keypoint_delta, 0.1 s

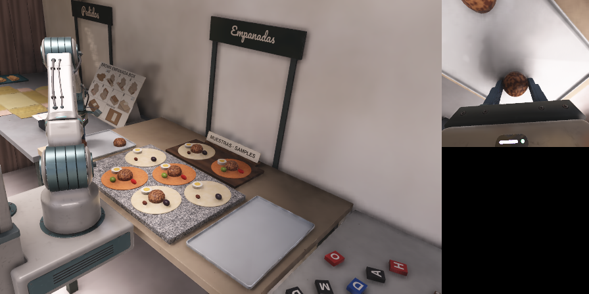R -547 650 1332, 0 100 0, 3 0 -100, 54. Base. Camera 1489, 4 42 91, 100 -9 0

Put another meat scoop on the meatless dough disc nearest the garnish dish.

R500499500500500496500500505 B500500500
